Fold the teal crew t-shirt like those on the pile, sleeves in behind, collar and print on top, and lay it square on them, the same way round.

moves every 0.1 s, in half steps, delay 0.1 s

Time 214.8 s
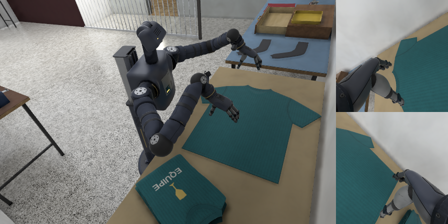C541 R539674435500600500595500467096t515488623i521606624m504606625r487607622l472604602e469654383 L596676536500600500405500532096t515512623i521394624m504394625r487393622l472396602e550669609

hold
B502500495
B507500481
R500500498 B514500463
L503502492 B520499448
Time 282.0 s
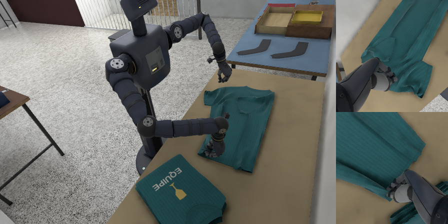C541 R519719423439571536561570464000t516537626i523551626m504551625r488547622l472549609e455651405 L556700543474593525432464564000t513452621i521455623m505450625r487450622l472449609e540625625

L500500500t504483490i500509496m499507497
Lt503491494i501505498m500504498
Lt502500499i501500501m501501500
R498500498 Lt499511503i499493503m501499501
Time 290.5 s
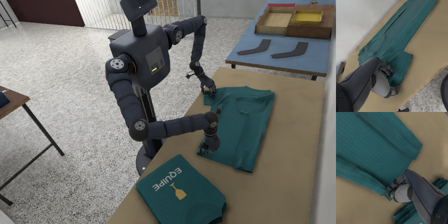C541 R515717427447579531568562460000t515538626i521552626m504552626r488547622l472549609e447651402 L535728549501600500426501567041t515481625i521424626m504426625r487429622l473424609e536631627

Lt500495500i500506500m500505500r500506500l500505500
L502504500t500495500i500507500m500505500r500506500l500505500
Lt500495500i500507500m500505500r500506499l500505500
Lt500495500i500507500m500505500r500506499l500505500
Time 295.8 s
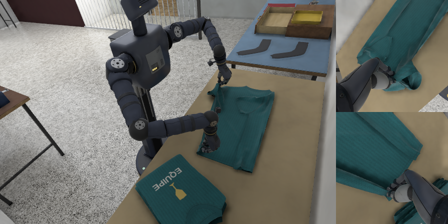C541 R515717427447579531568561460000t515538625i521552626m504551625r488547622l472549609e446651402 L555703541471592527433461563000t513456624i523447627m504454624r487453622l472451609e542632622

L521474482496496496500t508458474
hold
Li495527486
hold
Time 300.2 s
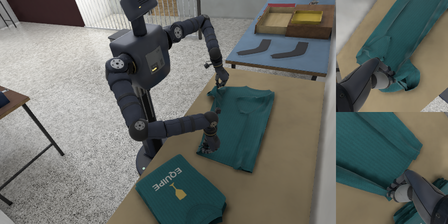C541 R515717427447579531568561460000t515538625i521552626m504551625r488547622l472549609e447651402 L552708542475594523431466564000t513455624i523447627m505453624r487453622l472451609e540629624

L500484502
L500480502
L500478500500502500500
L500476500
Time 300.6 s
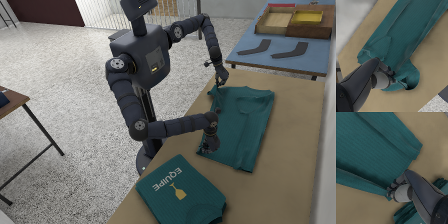C541 R515717427447579531568561460000t515538625i521552626m504551625r488547622l472549609e447651402 L551706543475594523431466564000t513455624i523447627m505453624r487453622l472451609e540627624

L500474500
L500474500
L502472498
L502470496498502498500
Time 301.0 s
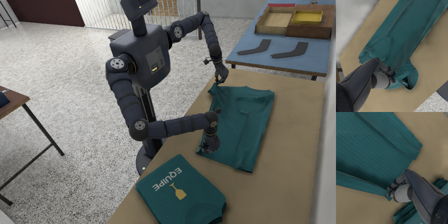C541 R515717427447579531568561460000t515538625i521552626m504551625r488547622l472549609e447651402 L551702544475594524432465565000t513455624i523447627m505453624r487453622l472451609e540624625

L502472494
L505476492
L505478490
L507480490
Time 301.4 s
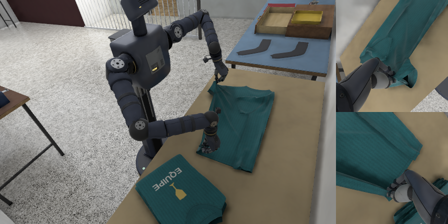C541 R515717427447579531568561460000t515538625i521552626m504551625r488547622l472549609e447651402 L550700545475594525433465565000t513455624i523447627m505453624r487453622l472451609e539621626

hold
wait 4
L505478488
L507476488
L509474489
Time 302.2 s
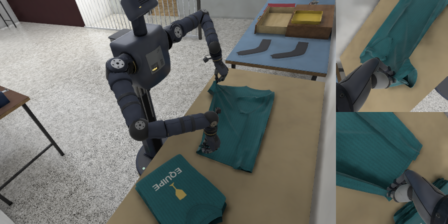C541 R515717427447579531568561460000t515538625i521552626m504551625r488547622l472549609e446651402 L550699545475594525433465565000t513455624i523447627m505453624r487453622l472451609e539621626

L509472487
hold
L507476486
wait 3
L509474487
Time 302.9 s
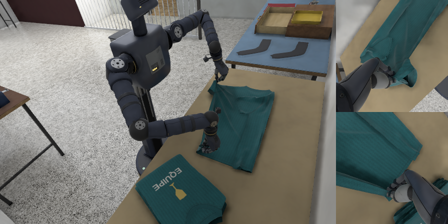C541 R515717427447579531568561460000t515538625i521552626m504551625r488547622l472549609e447651402 L551698545475594525433465565000t513455624i523447627m505453624r487453622l472451609e539621626

L509470487
L509468485
L509468485
hold
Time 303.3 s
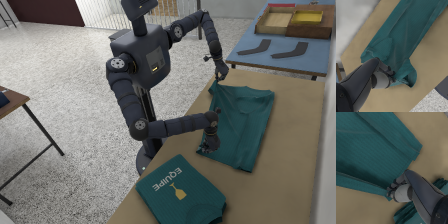C541 R515717427447579531568561460000t515538625i521552626m504551625r488547622l472549609e447651402 L551698545475593525433464565000t514454624i523446627m505453624r487453622l472451609e539621626

hold
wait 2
L509470485
L511468483
L511466483
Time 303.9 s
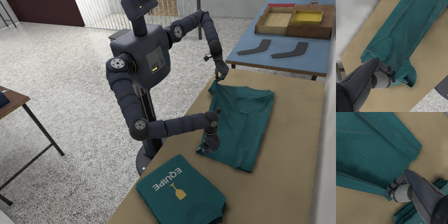C541 R515717427447579531568561460000t515538625i521552626m504551625r488547622l472549609e447651402 L551697545475593525433464565000t514454624i523445627m505453624r487453622l472451609e539621626

L511466485
Li495530485
hold
L507476486
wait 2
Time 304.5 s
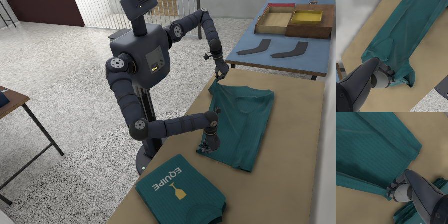C541 R515717427447579531568561460000t515538625i521552626m504551625r488547622l472549609e447651402 L551695544475593525433464565000t514453624i523444627m505453624r487453622l472451609e539620626

hold
L509474487
L511470485
L511468485
L511468485
hold
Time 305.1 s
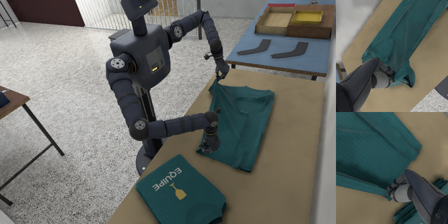C541 R515717427447579531568561460000t515538625i521552626m504551625r488547622l472549609e447651402 L552695544475593525433464565000t514453624i523444627m505453624r487453622l472451609e539621626

hold
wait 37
L509470485
L511468483
L511466483
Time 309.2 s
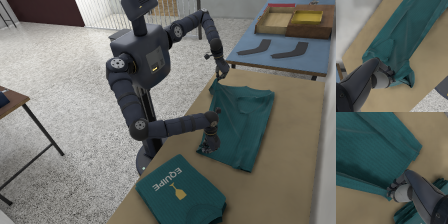C541 R515717427447579531568561460000t515538625i521552626m504551625r488547622l472549609e447651402 L552694544474593525433464565000t514454624i523444627m505453624r487453622l472451609e539620626

L511466483
L511466483
hold
hold
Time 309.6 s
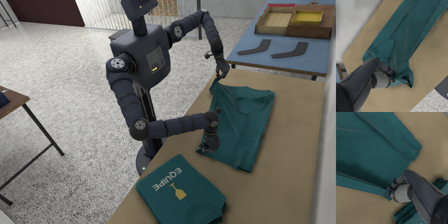C541 R515717427447579531568561460000t515538625i521552626m504551625r488547622l472549609e447651402 L552693544474593525433464565000t514453624i523443627m505453624r487453622l472451609e539621626

hold
hold
hold
L509474487
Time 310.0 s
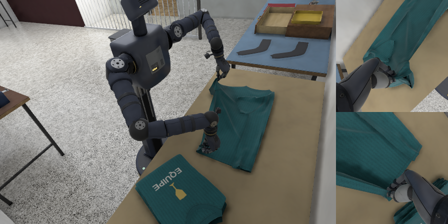C541 R515717427447579531568561460000t515538625i521552626m504551625r488547622l472549609e447651402 L553692543475593525433464565000t514453624i523443627m505453624r487453622l472451609e539621626

L509472485
L511470483
L511470483
hold
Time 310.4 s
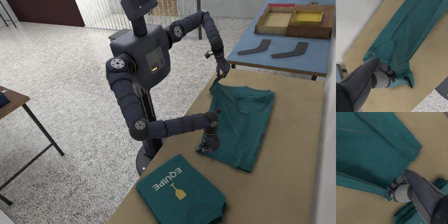C541 R515717427447579531568561460000t515538625i521552626m504551625r488547622l472549609e447651402 L553692543475593525433464565000t514453624i523443628m505453624r487453622l472451609e540622625

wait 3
L509470485
L511466483
L511466481
L511466481
